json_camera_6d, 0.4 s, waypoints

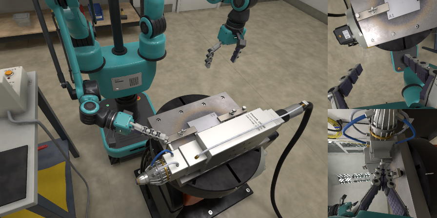R -12 97 656, 94 33 5, -19 42 89, 0. L 237 -190 793, -7 63 77, -92 25 -29, 116. Camera 642, 7 -63 -77
{"right": {"position": [-0.012, 0.097, 0.656], "rotation": [-0.277, 0.847, -0.454, -0.190, 0.415, 0.890], "gripper": 0.000}, "left": {"position": [0.237, -0.190, 0.793], "rotation": [0.376, 0.737, -0.562, -0.924, 0.249, -0.291], "gripper": 0.116}}

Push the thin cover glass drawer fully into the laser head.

{"right": {"position": [0.000, 0.117, 0.641], "rotation": [-0.284, 0.842, -0.459, -0.187, 0.421, 0.888], "gripper": 0.000}, "left": {"position": [0.238, -0.190, 0.793], "rotation": [0.376, 0.736, -0.563, -0.924, 0.249, -0.291], "gripper": 0.116}}
